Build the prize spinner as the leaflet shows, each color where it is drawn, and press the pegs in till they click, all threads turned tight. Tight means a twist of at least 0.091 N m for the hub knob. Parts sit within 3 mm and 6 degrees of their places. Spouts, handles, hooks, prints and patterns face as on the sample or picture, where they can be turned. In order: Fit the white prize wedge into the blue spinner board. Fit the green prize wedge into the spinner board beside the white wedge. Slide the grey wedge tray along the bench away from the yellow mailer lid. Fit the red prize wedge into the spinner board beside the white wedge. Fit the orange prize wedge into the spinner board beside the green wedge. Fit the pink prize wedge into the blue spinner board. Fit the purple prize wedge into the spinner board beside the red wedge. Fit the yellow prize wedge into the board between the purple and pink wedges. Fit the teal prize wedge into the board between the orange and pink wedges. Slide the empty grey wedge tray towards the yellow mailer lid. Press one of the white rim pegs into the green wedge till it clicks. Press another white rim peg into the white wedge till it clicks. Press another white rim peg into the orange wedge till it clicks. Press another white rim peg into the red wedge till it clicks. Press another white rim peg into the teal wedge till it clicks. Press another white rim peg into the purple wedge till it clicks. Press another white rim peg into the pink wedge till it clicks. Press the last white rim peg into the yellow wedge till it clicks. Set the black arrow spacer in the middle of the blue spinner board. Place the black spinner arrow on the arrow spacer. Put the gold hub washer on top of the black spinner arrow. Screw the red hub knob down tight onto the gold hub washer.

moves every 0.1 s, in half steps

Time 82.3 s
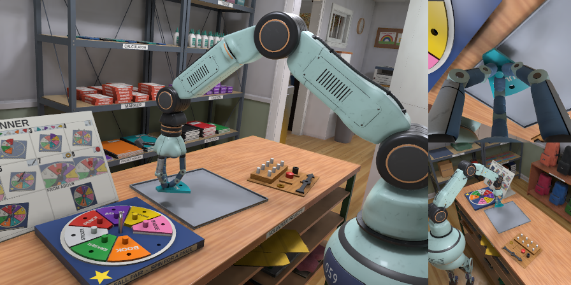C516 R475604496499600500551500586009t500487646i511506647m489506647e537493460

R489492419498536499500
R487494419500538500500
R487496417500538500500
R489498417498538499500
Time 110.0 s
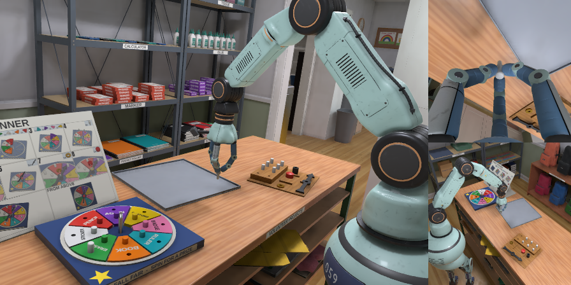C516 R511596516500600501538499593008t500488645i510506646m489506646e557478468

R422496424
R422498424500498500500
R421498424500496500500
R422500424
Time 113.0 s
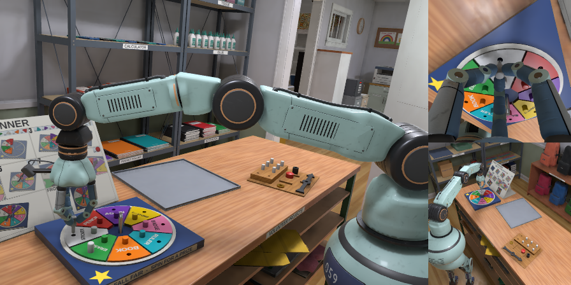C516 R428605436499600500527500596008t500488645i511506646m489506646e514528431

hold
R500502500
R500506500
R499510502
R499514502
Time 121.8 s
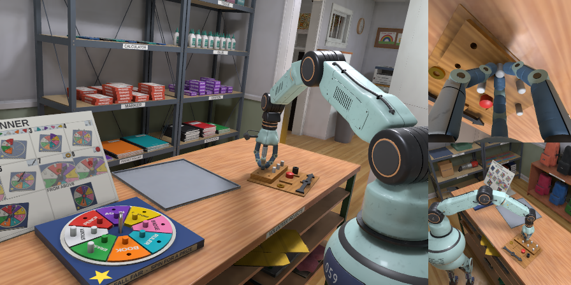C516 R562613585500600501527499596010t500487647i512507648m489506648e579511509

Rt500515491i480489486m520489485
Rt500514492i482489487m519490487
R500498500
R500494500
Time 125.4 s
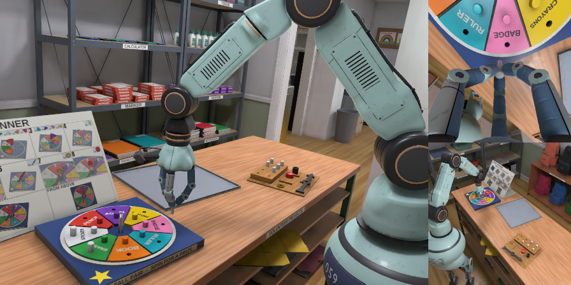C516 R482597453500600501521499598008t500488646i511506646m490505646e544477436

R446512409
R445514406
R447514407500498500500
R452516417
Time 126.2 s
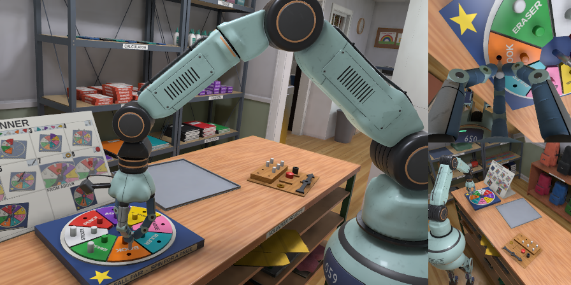C516 R464604422500600501519499598008t500488646i511506646m490505646e533488423

hold
R500500500499498502500
hold
hold
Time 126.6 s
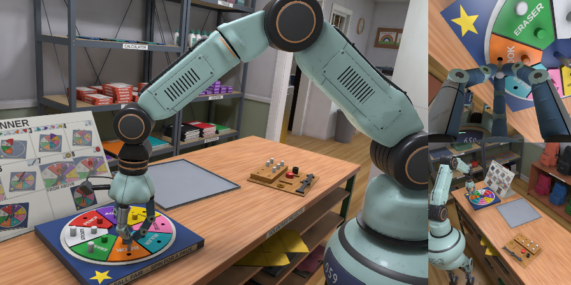C516 R464604422499600501518500598008t500488646i511506646m490505646e533488423

R499504502
R499508502
R499512502498502501500i483489489
R502516501
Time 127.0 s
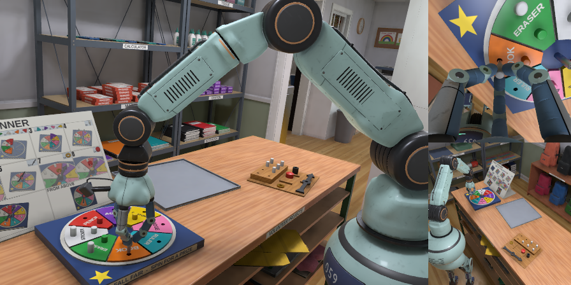C516 R464606422499600500519500598008t500488646i511506646m490505646e532489423

R502518501
R500516500
R498516499
R500522500
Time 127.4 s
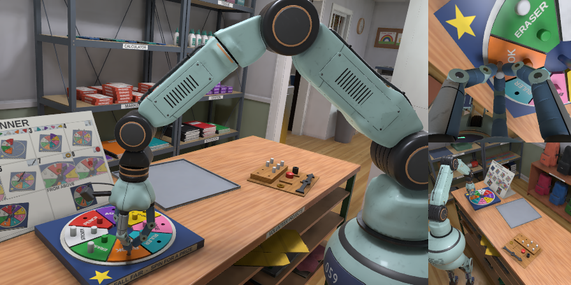C516 R464609422498600499519501598008t500488646i511506646m490505646e531490423

R500528500
R500526500
R502530501
R502534501
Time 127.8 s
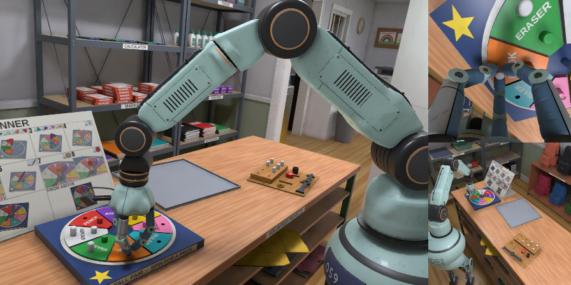C516 R464611422498600499519501598007t500488645i511506646m490505645e530492423

R502534501
R500522500
R500516500
R500508500
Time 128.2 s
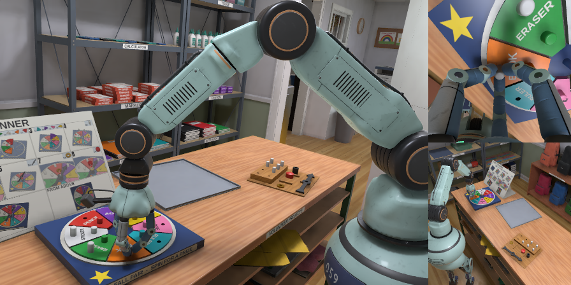C516 R464612422498600499519501598007t500488645i511506645m490505645e530492423

R500502500
R500496500
hold
Ri482490489
hold
R500498500
Rt500511495i486492492m514492492
Rt500504499i495497498m505497498
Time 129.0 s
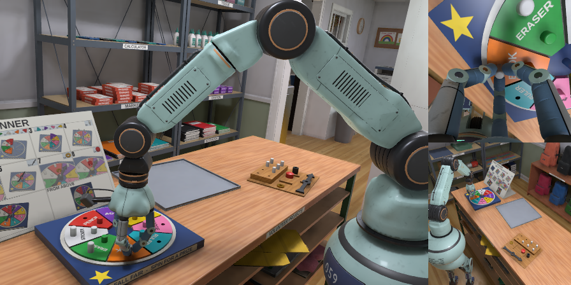C516 R464611422499600499519501598008t500487646i511506646m490505646e530492423

Rt500499500i501500500m499500500
Rt500497500i503501500m498502500
Rt500495499i504502499m496502499
Rt500494500i505503500m494504500
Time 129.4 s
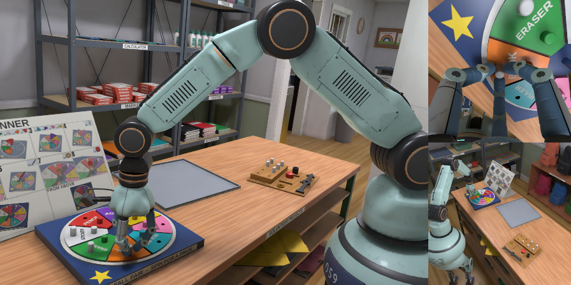C516 R464611422499600499519501598015t500483646i514507646m487507646e530492423

Ri504503500
hold
R500498500
R501492502
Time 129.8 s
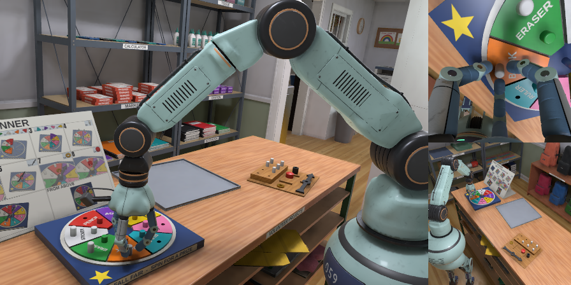C516 R464611422499600499519501598024t500480647i518510646m483510646e530492423

R506482508
R516474524
R527468542
R542472563
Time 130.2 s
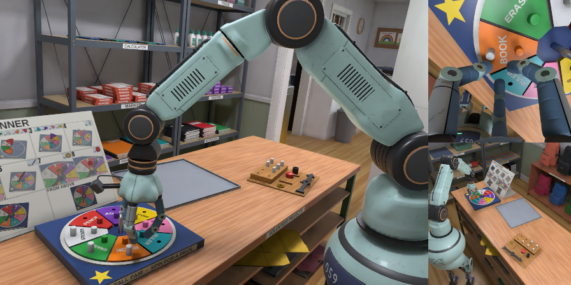C516 R468605429498600499519501598024t500479647i518510646m482510646e534487426

R554478579
R558486584
R561490589502500501500
R561492589
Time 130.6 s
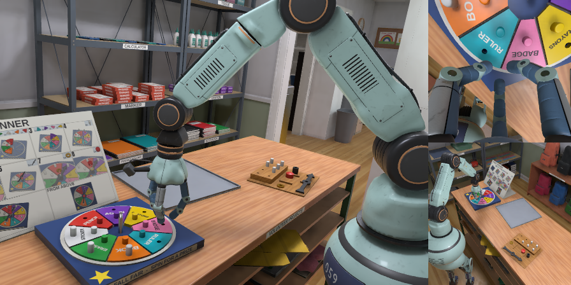C516 R481602447498600500519501598024t500479647i518510646m482510646e541479434

R561492589
R561492589
R559492589
R561492589
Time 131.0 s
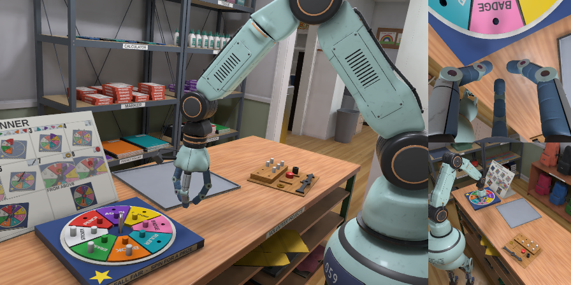C516 R494600466498600500519501598024t500479647i518510646m482510646e548474442

R561492589
R561494589502500501500
R561494589
R560494587
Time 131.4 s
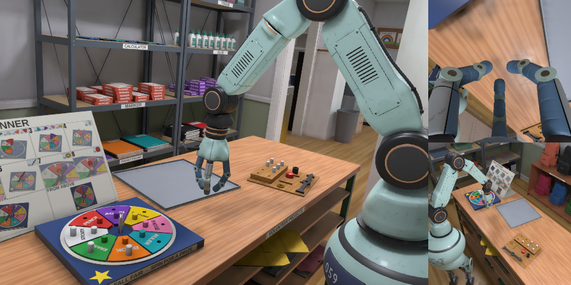C516 R507599486497600500519501598024t500479647i518510646m482510646e555472451

R561496587
R561496589
R559498589
R559500589502500501500
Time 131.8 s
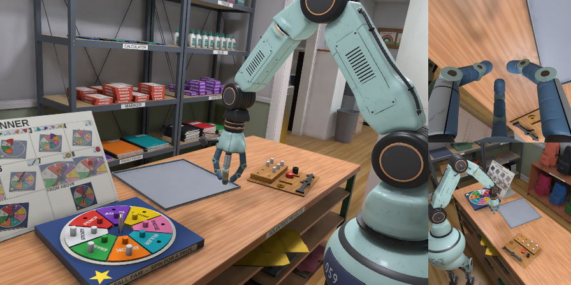C516 R521598505497600500519501598024t500479647i518510646m482510646e560472460

R561500589
R561500589
R561502587
R561504589
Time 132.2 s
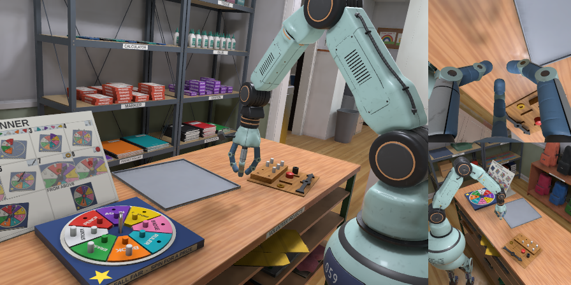C516 R534598524496600500519501598024t500479647i518510646m482510646e566474470

R560504587
R560504587
R560506587502500501500
R561508589
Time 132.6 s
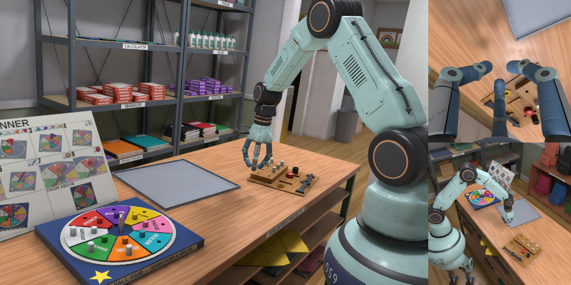C516 R547599543496600500519501598024t500479647i518510646m482510646e571478481

R561508589
R561508589
R560510587
R560512587502500501500
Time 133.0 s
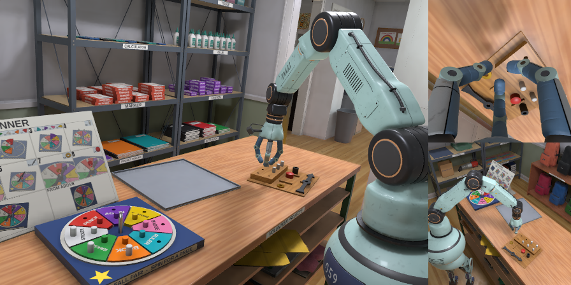C516 R560601562496600500519501598024t500479647i518510646m482510646e578486493

R558514584
R552516576
R544518563
R527518542
